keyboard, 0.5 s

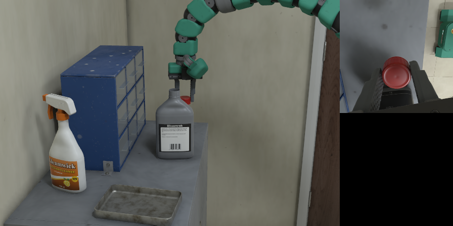R 45 501 1540, -2 100 0, 100 2 8, 38. Camera 1547, 0 34 94, 100 1 0

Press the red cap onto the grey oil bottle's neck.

> a7 r119 s36 q32 x38
